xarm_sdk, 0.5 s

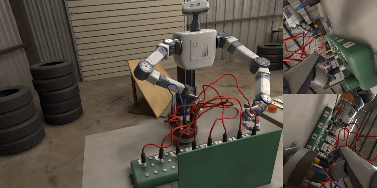R 536 -275 157, 66 -73 -20, 75 66 5, 13, tips 18 32 124, 32 61 125, 6 61 126, -10 43 56, -22 42 51. L 733 -46 122, 90 -37 -23, 37 93 -3, 15, tips 13 -31 125, 18 -61 125, 5 -61 126, -10 -43 56, -22 -42 51. Base. Camera 1391 -717 674, -91 18 -37, 23 97 -9
right.set_servo_cartesian([535.5, -274.6, 157.1, 165.5, 77.8, 117.4])
right.set_gripper_position(118)
right.move_thumb(17.6, 32.4, 124.3)
right.move_index(31.6, 60.7, 125.5)
right.move_middle(6.4, 60.7, 126.0)
right.move_ring(-10.0, 43.3, 56.1)
right.move_little(-21.8, 41.7, 50.9)
left.set_servo_cartesian([732.8, -46.0, 122.3, -173.1, 76.4, 165.0])
left.set_gripper_position(129)
left.move_thumb(13.0, -31.0, 124.7)
left.move_index(17.9, -60.5, 125.1)
left.move_middle(5.3, -60.7, 126.2)
left.move_ring(-10.3, -42.7, 56.1)
left.move_little(-21.6, -41.6, 51.2)
base.move(0.0, 0.0, 0.0)

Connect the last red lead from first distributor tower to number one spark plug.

right.set_servo_cartesian([535.6, -275.9, 157.3, 165.8, 77.8, 117.6])
right.set_gripper_position(235)
right.move_thumb(14.8, 26.1, 124.6)
right.move_index(25.7, 67.3, 125.6)
right.move_middle(6.0, 66.7, 125.4)
right.move_ring(-9.9, 40.6, 61.3)
right.move_little(-20.9, 39.1, 55.0)
left.set_servo_cartesian([733.8, -46.4, 123.4, -172.9, 76.6, 165.2])
left.set_gripper_position(296)
left.move_thumb(14.8, -22.1, 124.2)
left.move_index(20.6, -70.9, 125.5)
left.move_middle(5.2, -71.1, 125.2)
left.move_ring(-10.3, -41.3, 62.1)
left.move_little(-21.3, -40.0, 56.2)
base.move(0.0, 0.1, 0.0)
